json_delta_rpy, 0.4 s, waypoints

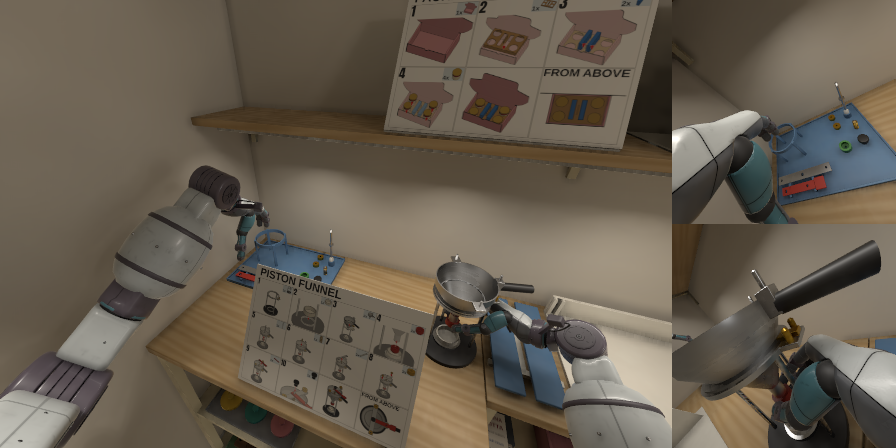R 648 -267 92, -4 88 -47, 100 4 0, 26, tips 22 35 153, 30 83 154, 6 79 154. L 781 331 227, -1 7 -100, -100 3 1, 119, tips 22 30 142, 30 -146 143, 5 -146 144. Base. Camera 141 9 695, 85 9 -52, 10 -99 0

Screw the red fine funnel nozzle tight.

{"right": {"position": {"x": -0.9, "y": -1.1, "z": 0.0}, "rotation": {"roll": -0.2, "pitch": -0.1, "yaw": 0.0}, "grip": 0.24, "thumb": {"thumb_x": -0.1, "thumb_y": -1.5, "thumb_z": 0.1}, "index": {"index_x": 0.0, "index_y": 1.5, "index_z": 0.1}, "middle": {"middle_x": -0.2, "middle_y": 1.7, "middle_z": 0.5}}, "left": {"position": {"x": -0.9, "y": -0.1, "z": 0.9}, "rotation": {"roll": 0.0, "pitch": -0.1, "yaw": 0.0}, "thumb": {"thumb_x": -0.6, "thumb_y": -0.3, "thumb_z": -0.3}, "index": {"index_x": 0.0, "index_y": 0.2, "index_z": 0.1}, "middle": {"middle_x": 0.0, "middle_y": 0.2, "middle_z": 0.0}}, "base": {"forward": -0.1, "left": 0.0, "turn_left": 0.0}}
